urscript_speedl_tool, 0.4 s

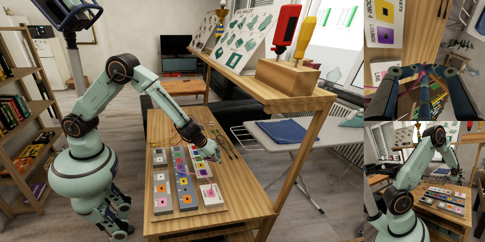R 177 586 636, 57 81 16, 82 -54 -18, 7, tips 0 -12 145, 7 5 143, -11 7 145. Base. Camera 1580, 0 50 87, 100 0 0

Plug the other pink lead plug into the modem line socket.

speedl(in_tool([-0.084, -0.111, -0.091, 0.41, -0.28, -0.75]), a=5)
rq_move(255)
set_thumb([0.000, 0.000, 0.000])
set_index([0.000, 0.000, 0.000])
set_middle([0.000, 0.000, 0.000])
set_base([0.000, 0.000, 0.000])
